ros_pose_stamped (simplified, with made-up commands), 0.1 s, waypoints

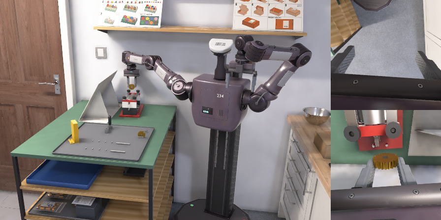R -203 -760 160, 3 2 -100, 43 -90 0, 39. L 258 164 385, 0 0 -100, 0 100 0, 110. Base. Camera 1738 558 779, -83 -45 -33, -48 88 2
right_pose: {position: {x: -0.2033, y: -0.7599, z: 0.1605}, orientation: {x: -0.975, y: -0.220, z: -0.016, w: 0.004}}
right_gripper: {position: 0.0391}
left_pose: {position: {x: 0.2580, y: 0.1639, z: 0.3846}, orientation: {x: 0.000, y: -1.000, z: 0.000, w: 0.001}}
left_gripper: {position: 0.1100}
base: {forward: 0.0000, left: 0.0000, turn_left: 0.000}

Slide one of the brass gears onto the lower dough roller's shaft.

right_pose: {position: {x: -0.2060, y: -0.7615, z: 0.0994}, orientation: {x: -0.975, y: -0.220, z: -0.013, w: 0.005}}
right_gripper: {position: 0.0000}
left_pose: {position: {x: 0.2585, y: 0.1641, z: 0.3844}, orientation: {x: 0.000, y: -1.000, z: 0.000, w: 0.001}}
base: {forward: 0.0000, left: -0.0001, turn_left: 0.000}
